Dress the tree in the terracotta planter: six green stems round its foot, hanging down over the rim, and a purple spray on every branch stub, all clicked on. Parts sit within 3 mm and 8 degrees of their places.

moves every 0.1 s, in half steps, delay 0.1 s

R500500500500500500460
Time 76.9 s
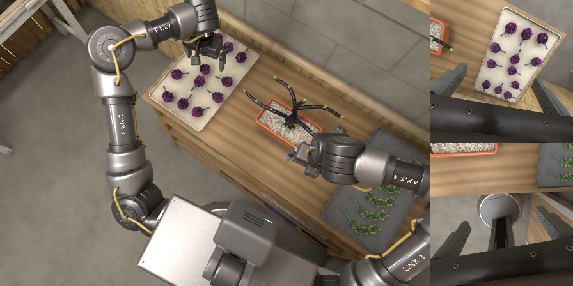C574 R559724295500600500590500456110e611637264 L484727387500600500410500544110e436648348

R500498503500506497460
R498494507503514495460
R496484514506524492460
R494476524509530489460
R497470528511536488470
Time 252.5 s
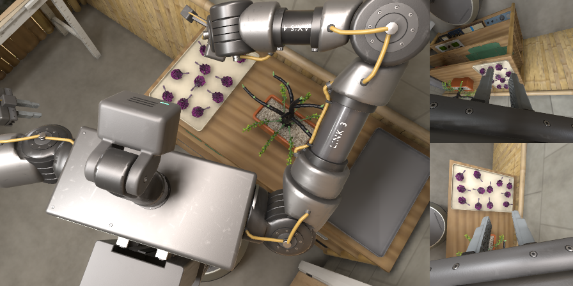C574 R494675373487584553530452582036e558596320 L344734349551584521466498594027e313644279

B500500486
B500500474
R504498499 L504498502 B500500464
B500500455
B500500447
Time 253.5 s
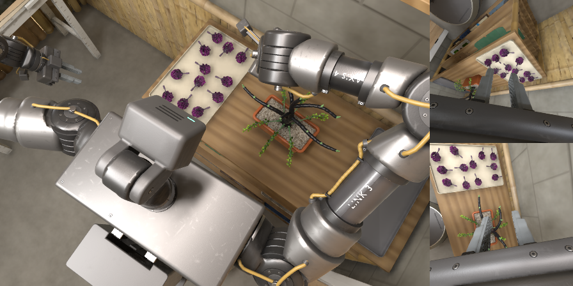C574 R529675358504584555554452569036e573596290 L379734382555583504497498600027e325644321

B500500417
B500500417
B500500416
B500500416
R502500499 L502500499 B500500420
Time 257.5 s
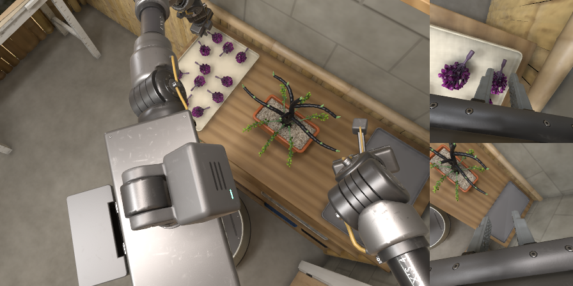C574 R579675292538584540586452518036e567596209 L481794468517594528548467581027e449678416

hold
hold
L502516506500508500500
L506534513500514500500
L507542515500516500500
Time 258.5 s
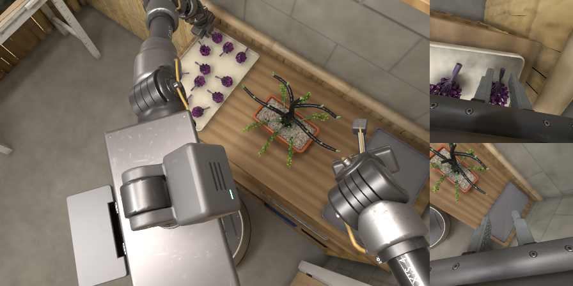C574 R578675292538584540586452518036e567596209 L483804471520594526556467576027e456689414

L501510504
L501504502
hold
L500498497500500500473
hold
L500500500
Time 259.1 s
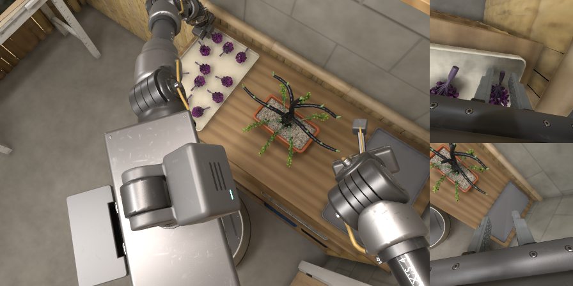C574 R579675292538584540586452518036e567596209 L484806472520594527556467576027e457692413

hold
L500500500
hold
L500496500
L500476500e494468508
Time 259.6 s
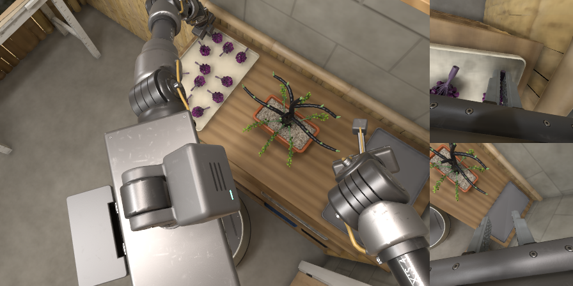C574 R579675292538584540586452518036e567596209 L484806472520594526556467576006e457692413

L506450498
L527428488498504491500
L555420475492510481500
L575416458487516472500
L580416443484518469500
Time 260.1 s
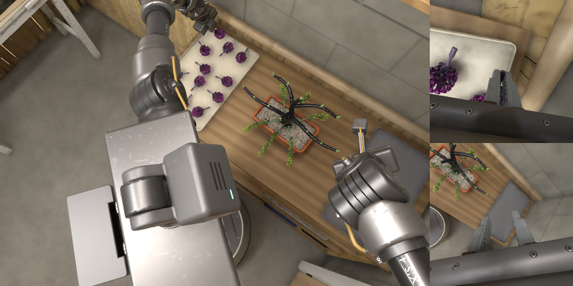C574 R579675292538584540586452518036e567596209 L488795470525594525556465575006e452680416

L577416433484516469500
L571416425486514470500
L565416419486512470500
L563416416486512470500
L557420413487510472500
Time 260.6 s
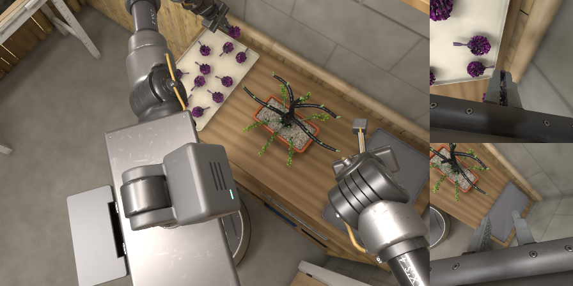C574 R579675292538584539586452518036e567596209 L506775454549586510556460572006e442667417

L558420410488508473500
L556424408488506476500
L558426410488504476500
L558430407489502478500
L557432406489500478500e479488494
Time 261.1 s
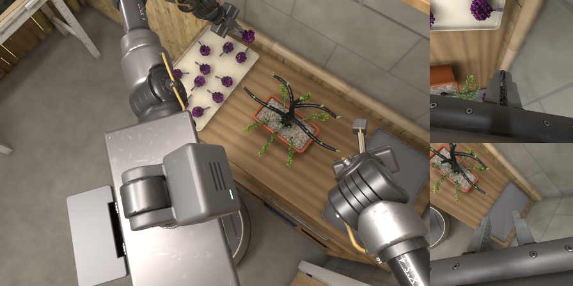C574 R579675292538584540586452518036e567596209 L520756433567575499551455573006e434657415

L559434406489498478500
L561438405489496481500
L561444405490496482500
L565446404490494482500
L567450405490492482500
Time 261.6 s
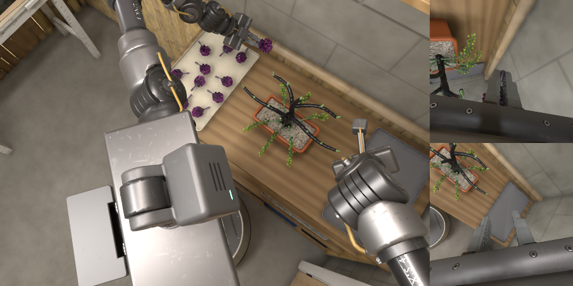C574 R578675292538584540586452518036e567596209 L534741411578562495542454578006e432656414

L568454404489490483500
L569458405489490483500
L573462403490490485500
L574468404490488485500
L576472407490486485500
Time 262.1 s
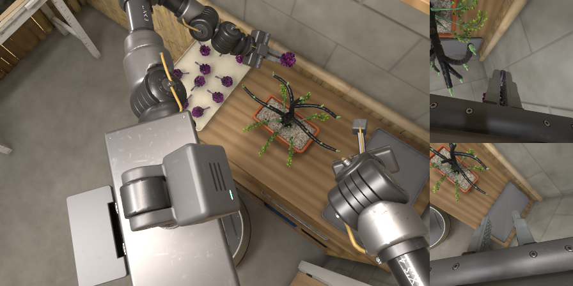C574 R578675292538584540586452518036e567596209 L550730388586550496530456585006e441663417

L578478409490484488500e606574502
L581482409490484488500
L583486409490482488500
L585494411490482488500
L586498413490480488500
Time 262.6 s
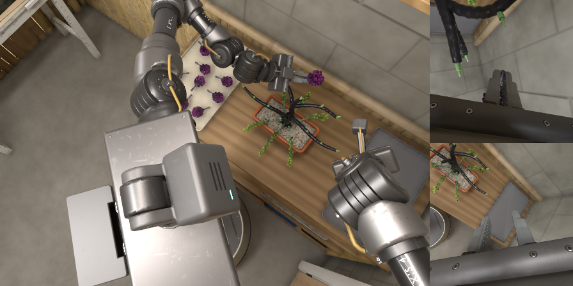C574 R578675292538584539586452518036e567596209 L567725368591542503516460590006e466682416

L586504415489480491500e624652405
L582512424489478491500e615656378
L577520433491478492500e603640364
L566526445492480494500e580612371
L553528458493484495500e557576397
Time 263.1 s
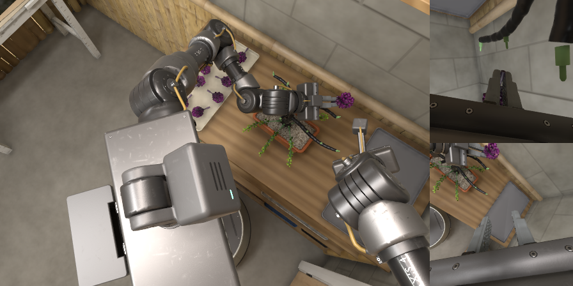C574 R579675292538584539586452518036e567596209 L589726346593535515496469595006e494715394

L535530473496488495500e535546429
L521530485497492497500
L510520494
L504510499499498498500
hold
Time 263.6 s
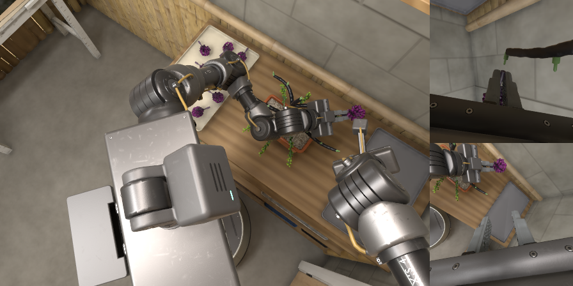C574 R579675292538584540586452518036e567596209 L597733339592533522487473595006e503726378

hold
L500498500
L498500501
L497506503
L494510502
L494512502
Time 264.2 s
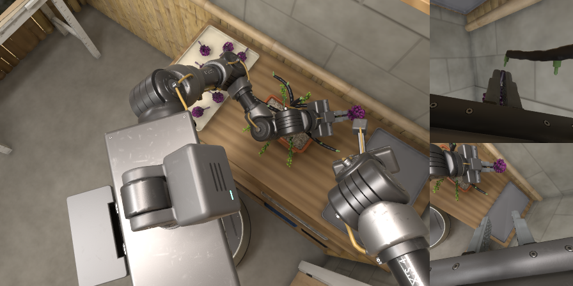C574 R579675292538584540586452518036e567596209 L597734340592532522486474595006e502727378

L494512502
L496512501
L496512501
L494512502
L495512504
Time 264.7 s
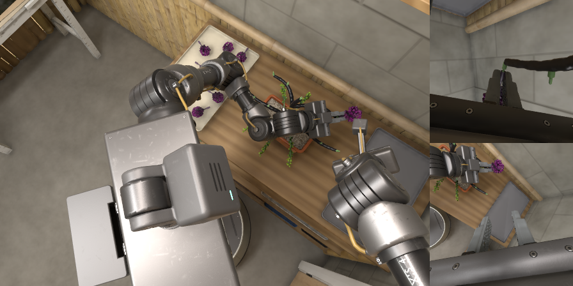C574 R578675292538584540586452518036e567596209 L596736340592532522486474595006e500727378

L495514504
L493518504
L491522505
L490526506
L501502502498500501500
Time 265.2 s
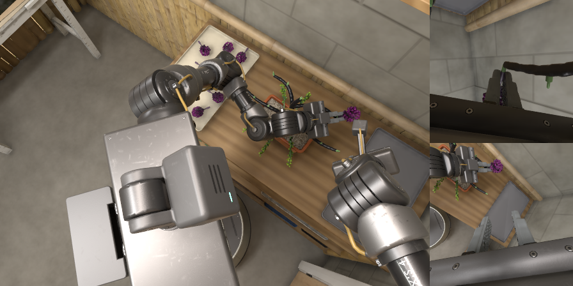C574 R578675292538583540586452518036e567596209 L596737340593530522486474595006e499728379

L501502502499500506500
hold
hold
hold
hold
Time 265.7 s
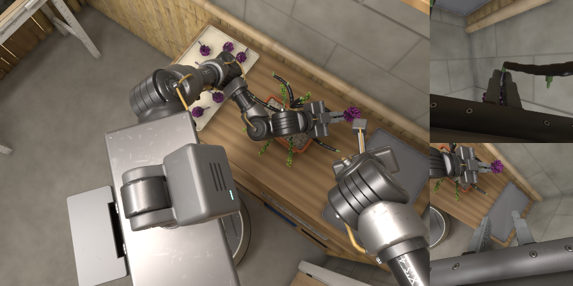C574 R579675292538584540586452518036e567596209 L596737340593531522486474596006e499728379

L500500500500498503500
L500498500
hold
L502498499
hold
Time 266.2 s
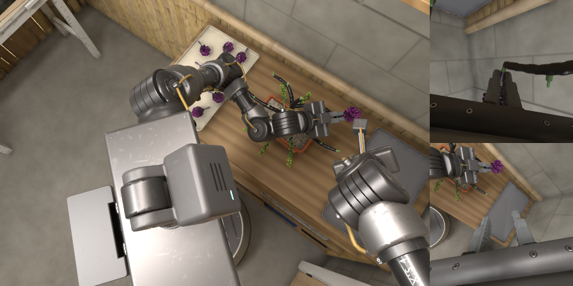C574 R579675292538584540586452518036e567596209 L596737340592532523486473595006e500728378

hold
hold
L502498499500500500521
hold
hold
hold
